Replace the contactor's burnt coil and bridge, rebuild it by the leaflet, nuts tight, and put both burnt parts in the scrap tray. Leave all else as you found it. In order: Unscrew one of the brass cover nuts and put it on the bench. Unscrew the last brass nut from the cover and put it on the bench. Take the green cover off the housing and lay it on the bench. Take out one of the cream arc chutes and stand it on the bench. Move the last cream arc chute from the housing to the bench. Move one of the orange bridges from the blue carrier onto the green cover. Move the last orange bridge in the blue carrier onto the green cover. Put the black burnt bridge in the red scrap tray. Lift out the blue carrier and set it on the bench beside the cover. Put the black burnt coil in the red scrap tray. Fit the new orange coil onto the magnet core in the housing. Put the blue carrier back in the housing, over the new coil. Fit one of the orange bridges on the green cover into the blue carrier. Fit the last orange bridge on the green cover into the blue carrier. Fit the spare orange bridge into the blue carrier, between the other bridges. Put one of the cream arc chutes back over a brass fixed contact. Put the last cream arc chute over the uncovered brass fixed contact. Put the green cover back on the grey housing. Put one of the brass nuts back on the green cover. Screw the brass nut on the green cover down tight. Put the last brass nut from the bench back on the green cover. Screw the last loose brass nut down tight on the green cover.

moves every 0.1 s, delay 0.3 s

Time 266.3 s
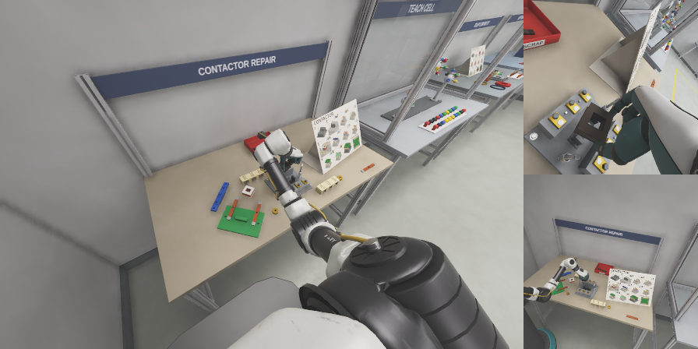C546 R528640397501600500567500574028t516518624i515576625m506545562r490543556l478542551e533620306 E468546

R500497499500500501500
hold
hold
hold
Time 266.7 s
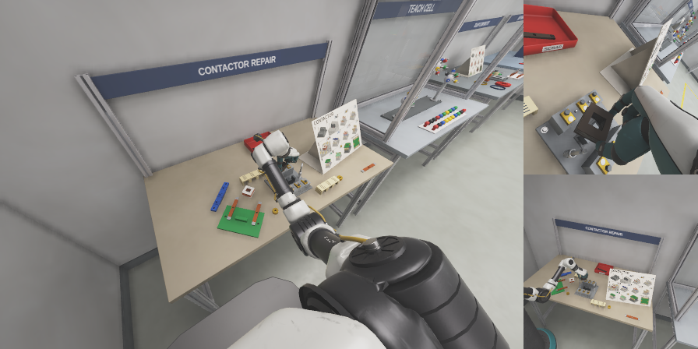C546 R525640397501600500560499580028t516518624i515576625m506545562r490543556l478542551e533621305 E468546

B500499501
B499496504
B498491509
B497486514
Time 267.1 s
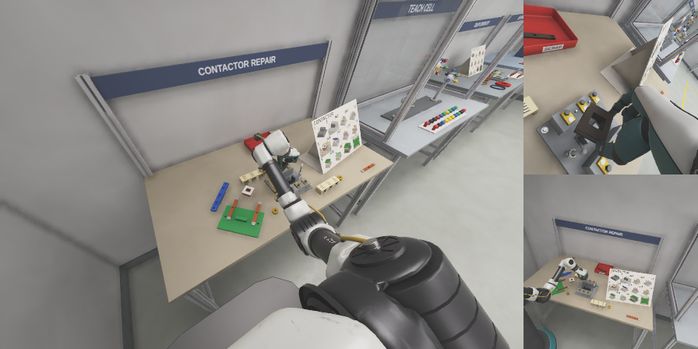C546 R525640397500600500560500580028t516518624i515576625m506545562r490543556l478542551e533621305 E468546

B496482519
B494478524
B493473528
B493469532
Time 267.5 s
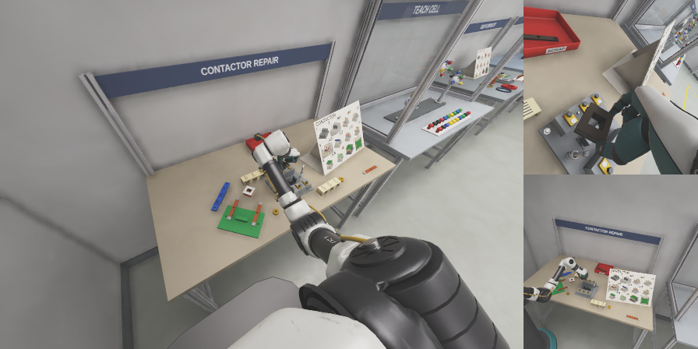C546 R526640398500600500560500580028t516518624i515576625m506545562r490543556l478542551e534621306 E469546

B493465536
B492462539
B491458543
B491456546
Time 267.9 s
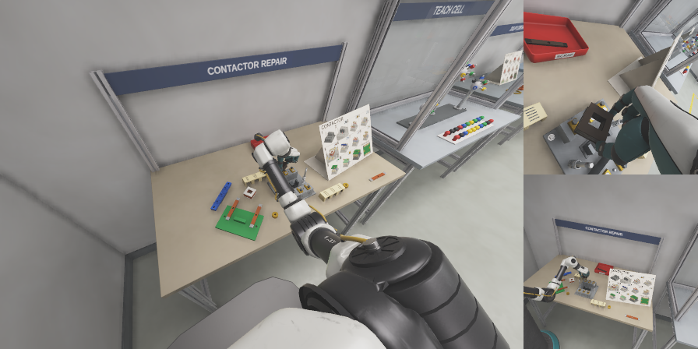C546 R526640398500600500560500580028t516518624i515576625m506545562r490543556l478542551e534621306 E469546

B491454547
B490452549
B490451550
B490450552
